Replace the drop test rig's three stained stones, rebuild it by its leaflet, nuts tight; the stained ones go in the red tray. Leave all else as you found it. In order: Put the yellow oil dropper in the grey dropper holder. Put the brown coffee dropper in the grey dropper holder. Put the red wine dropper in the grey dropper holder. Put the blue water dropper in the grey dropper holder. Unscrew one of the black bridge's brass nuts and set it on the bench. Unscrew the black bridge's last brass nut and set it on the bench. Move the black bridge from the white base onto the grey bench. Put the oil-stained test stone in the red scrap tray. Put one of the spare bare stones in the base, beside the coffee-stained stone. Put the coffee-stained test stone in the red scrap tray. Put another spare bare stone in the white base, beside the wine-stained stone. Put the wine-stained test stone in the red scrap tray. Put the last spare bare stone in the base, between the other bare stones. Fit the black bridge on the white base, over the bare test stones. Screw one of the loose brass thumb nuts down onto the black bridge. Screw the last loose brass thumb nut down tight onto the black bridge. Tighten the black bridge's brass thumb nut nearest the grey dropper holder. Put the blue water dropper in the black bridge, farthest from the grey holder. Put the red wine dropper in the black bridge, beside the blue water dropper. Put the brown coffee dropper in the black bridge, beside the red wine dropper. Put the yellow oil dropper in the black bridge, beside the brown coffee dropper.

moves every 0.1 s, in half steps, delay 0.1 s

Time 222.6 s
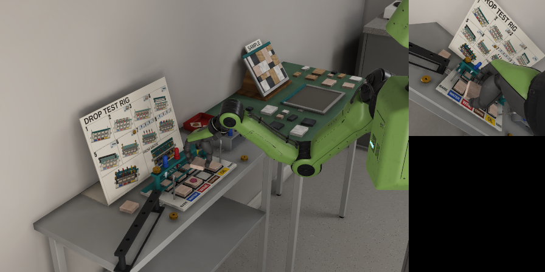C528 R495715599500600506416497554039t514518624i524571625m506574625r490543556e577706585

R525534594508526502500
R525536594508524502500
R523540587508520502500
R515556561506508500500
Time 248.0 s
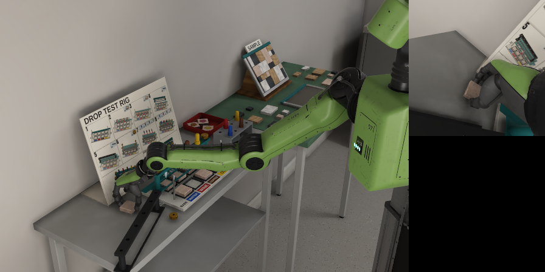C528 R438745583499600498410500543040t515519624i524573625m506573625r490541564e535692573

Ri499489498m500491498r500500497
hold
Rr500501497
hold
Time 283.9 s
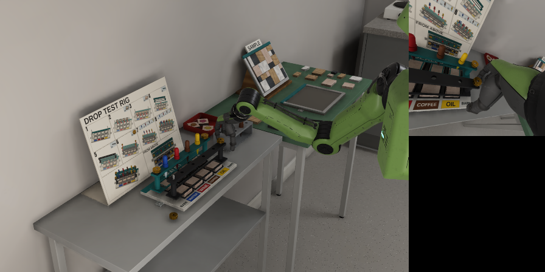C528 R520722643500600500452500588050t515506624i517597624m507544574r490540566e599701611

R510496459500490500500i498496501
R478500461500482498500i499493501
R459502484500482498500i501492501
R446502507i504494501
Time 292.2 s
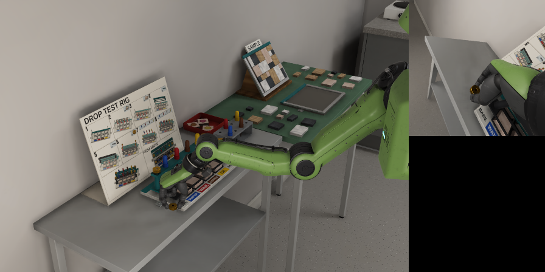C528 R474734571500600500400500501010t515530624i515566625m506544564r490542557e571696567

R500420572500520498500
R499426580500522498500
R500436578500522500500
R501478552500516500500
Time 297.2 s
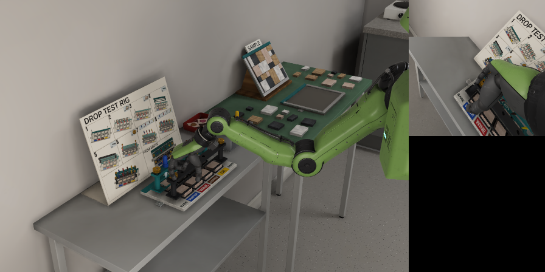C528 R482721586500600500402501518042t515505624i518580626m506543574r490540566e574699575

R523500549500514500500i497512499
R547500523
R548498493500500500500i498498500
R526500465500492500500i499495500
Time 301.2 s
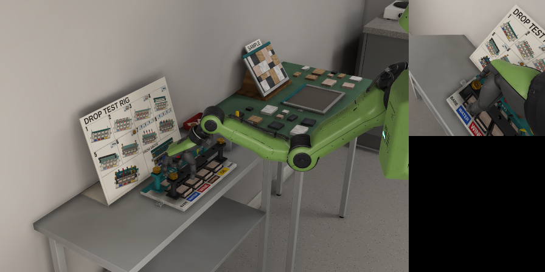C528 R479722590500600500402500521046t515505624i515589625m506543574r490540566e571695578

R504500500
R510500501
R523500511500506500500
R537498520500510500500
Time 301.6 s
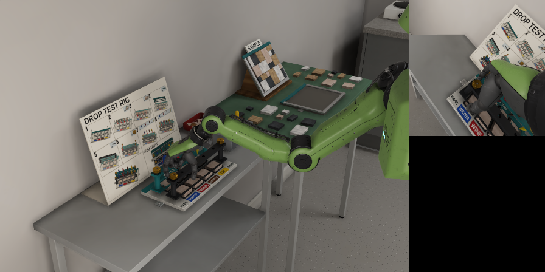C528 R480722590500600500402500521046t515505624i515589625m506543574r490540566e572696578

R546500509500506500500
R545500485500498500500i500495501
R526500463500490500500i500495501
R501500454500486500500
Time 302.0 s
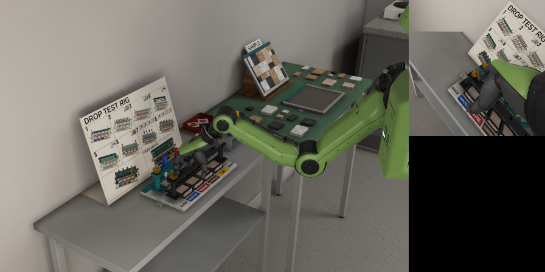C528 R488722591500600500403500524046t515505624i514589625m506543574r490540566e578702578

R470500464500488500500i501498500
R455502485i501501500
R459500514500502500500i501505500
R476500535500508500500i500510500
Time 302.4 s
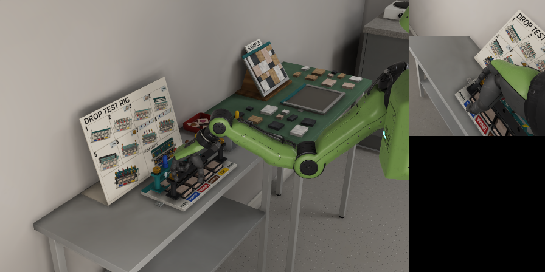C528 R483722585500600500402500517041t515505624i516579626m506543574r490540566e576700575

R501500548500514500500i498511499
R525500556500516500500i497511499
R540502536i496501499
R542500502500502500500i496494501
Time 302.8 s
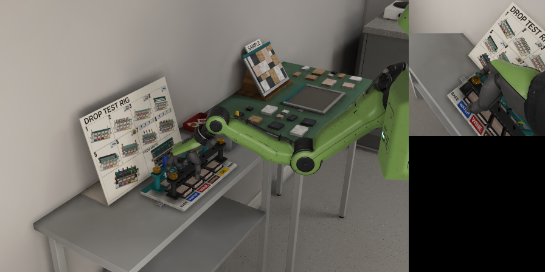C528 R484722593500600500403500525050t515505624i517596624m506543574r490540566e575699578

R520496463500490500500i497495500
R495498446502484500500i498495500
R473500454500484500500
R458502466500488500500
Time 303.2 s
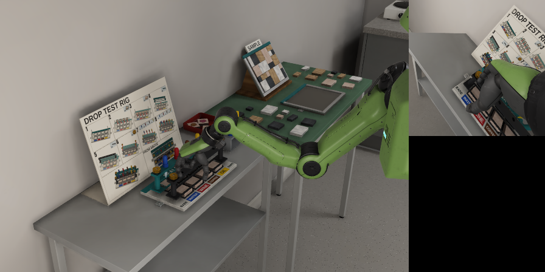C528 R488722587500600500402500519043t515505624i513583625m506543574r490540566e578702577

R463502484i501507500
R478500497i501507500
hold
R502498502i501500500
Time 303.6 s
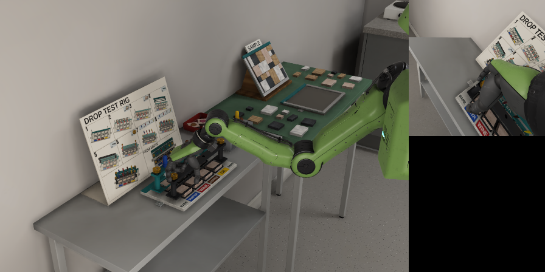C528 R482722584501600500401501515046t515505624i514589625m506543574r490540566e574699574

hold
hold
R483502513500504500500t500505500i500495500
R468500526500506500500t500512500i500486500
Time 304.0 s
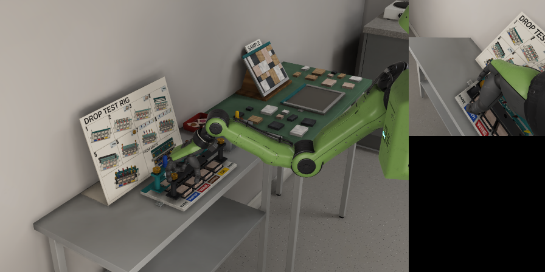C528 R482722584500600500401500516046t515505624i515588625m506543574r490540566e574699574

R462498534500508500500t500512500i500487500
R466502532500508500500t500511500i500501500
R479502521i501492499m500500499r500500499
Rt502525494i503472493m500500497r500500497
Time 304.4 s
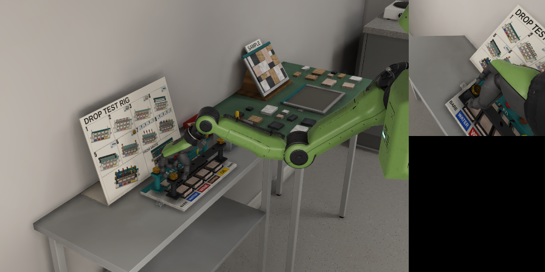C528 R475722591501600500402501521027t515519624i515579625m506543574r490540566e569693577

Rt504540485i506455483
Rt500497501i499504502m500500502r500500502
Rt500495502i499505502m500500503
Rt500502500i500498500m500500501r500500501
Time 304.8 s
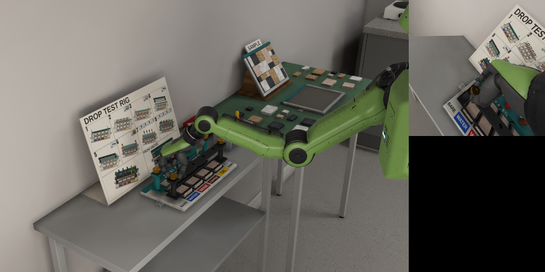C528 R474722591500600500402500521012t515527623i516566624m506543573r490540565e568692578

Rt501514497i502487497m500500497r500500497
Rt501516496i502484496
Rt501514496m500500497r500500497
Rt501515496i501485496m500500497r500500497
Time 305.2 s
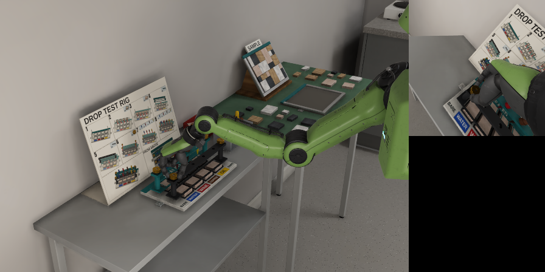C528 R474722591500600500402500521010t516529624i516565625m506543571r490540563e568692578

Rm500500497
Rm500500497r500500497
Rm500500497
Rm500500497r500501497
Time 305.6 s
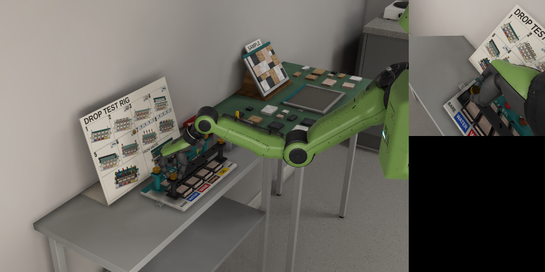C528 R474722591500600500402500521010t515529624i515565625m507543567r490540559e568692578

hold
Rm500501498
Rr500501499
hold
hold
Rm500501499r500501499
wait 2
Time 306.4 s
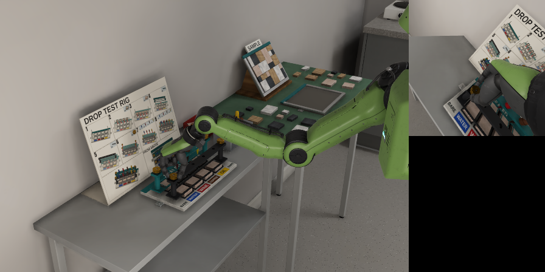C528 R474722591500600500402500521011t515529624i515565625m507545563r490543556e568692578

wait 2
Rt501509497i502491497m500500501r500500501
Rt500496500i500504500m500500502r500499502
Rt498495500i501505500m500500503r500499503
Rt493497500i506503500
Rt487502500i512498500m500500502r500500502
Rt486507500i514494500m500500502
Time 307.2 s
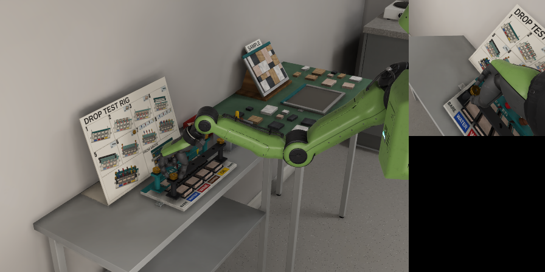C528 R474722591500600500402500521017t512525624i517569625m507545565r490542558e568692578

Rt491508500i509492500r500500501
Rt500510500i501490499m500500502r500500501
Rt509514498i494486496
Rt513516497i492484494
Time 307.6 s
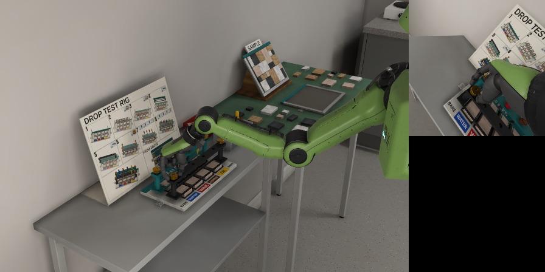C528 R474722591500600500402500521004t500534624i531560625m507545568r490542560e568692578

Rt515511499i493488496r500500501
Rt515510498i493488495
Rt515511497
Rt515513496i493487494
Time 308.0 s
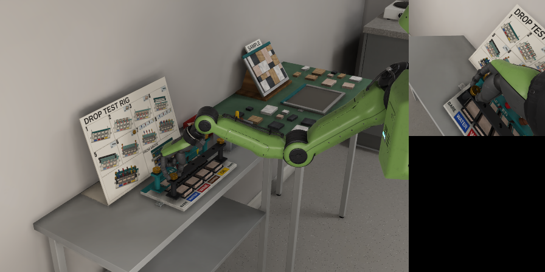C528 R474722591500600500402500521004t502534624i527560625m507545569r490542561e568692578

Rt515514495
Rt515516495i494486494m500500501
Rt515517494
Ri496484494
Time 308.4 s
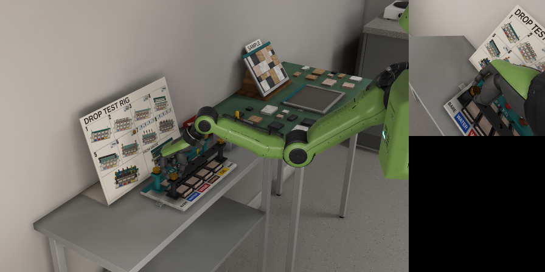C528 R474722591500600500402500521008t506531624i522563625m507545569r490542561e568692578

Rt514519494
Rt507499500i496502500
R502498504t506496500i499505500
Rt505496500i500505500r500499501
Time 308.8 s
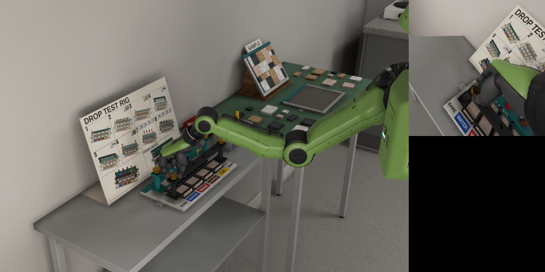C528 R474722591500600500402500520011t510529624i516565625m507545569r490542561e568692578

Rt497498500i504503500
Rt490501500i510499500
Rt486505500i513495500
Rt488508500i512493500
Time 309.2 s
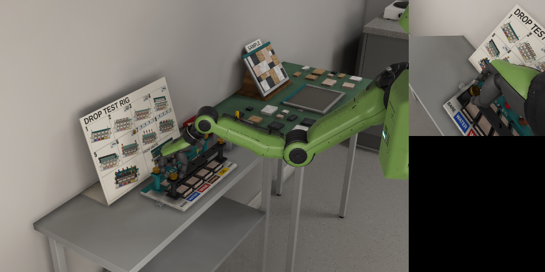C528 R474722591500600500402500521017t510525624i521569625m507545569r490541562e568692578

Rt496509499i504491499
Rt506513499i496487497
Rt512516498i491484495
Rt515511499
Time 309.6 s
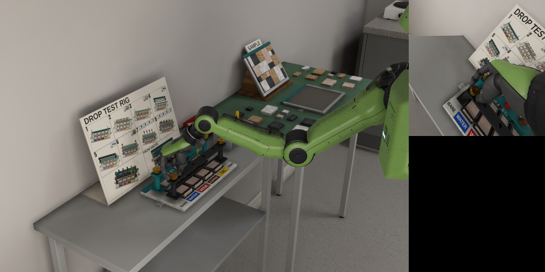C528 R474722591500600500402500521002t501535624i530559625m507545569r490541562e568692578

Ri494488495
Rt515511497
Rt515512496i494487494
Rt516513496i493487494
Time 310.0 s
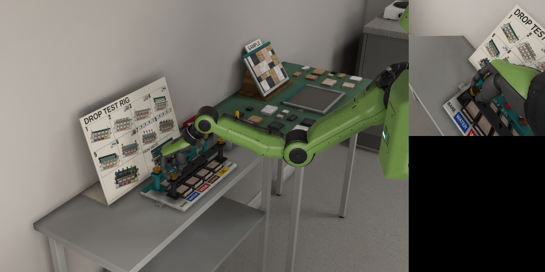C528 R474722591500600500402500521003t502535624i527560625m507545569r490541562e568692578

Rt516513495i493486494
Rt517515495i494486494
Rt518516495
Rt518517495
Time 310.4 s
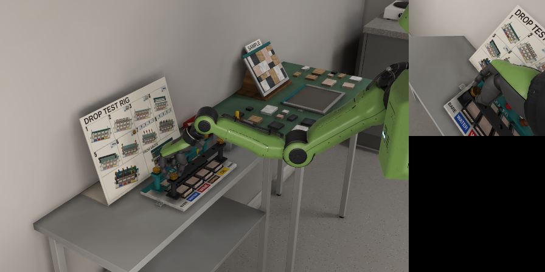C528 R474722591500600500402500520007t502532623i521562625m507545569r490541562e568692578

Rt514517495
Rt512510498i498492497
Rt512499500i497503499
Rt512494501i497507500
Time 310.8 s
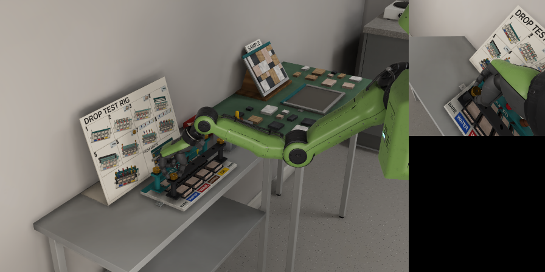C528 R474722590500600500402500520009t503530623i518563625m507545569r490541562e568692578

hold
hold
hold
hold
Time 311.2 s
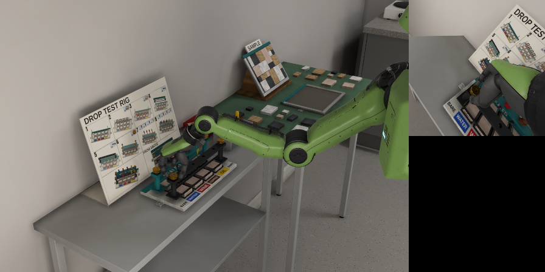C528 R474722591500600500402500521018t515525624i515569625m507545569r490541562e568692578

hold
Ri500500501m500499503r500499502
Rt500500501m500499504r500499504
Rt500497500i500502500m500499504
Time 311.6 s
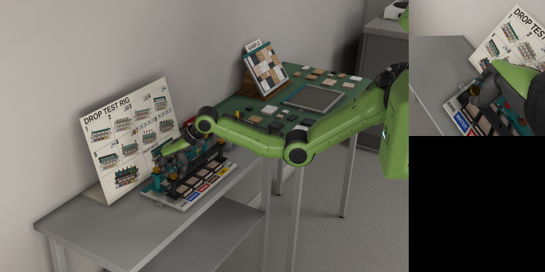C528 R474722591500600500402500521018t515524624i515570625m507545570r490541562e568692578

R500474500t500497500
R502440502
R519434525500508502500
R543460559500520500500
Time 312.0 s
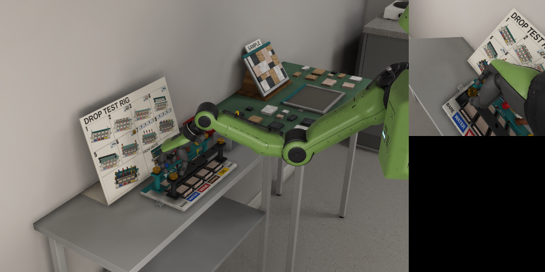C528 R474717591500600500402500521021t515522624i515572625m507544574r490540566e567690578

R559486584500530500500
R563496594500534500500
R563500594500536500500
R563498592500538500500
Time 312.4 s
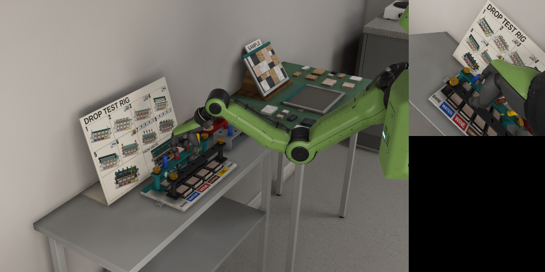C528 R484711606499600500408499538021t515521624i515572625m507544574r490540566e573694587

R563498590500538498500
R561498588500538498500
R559500586500538498500
R557500583500538500500
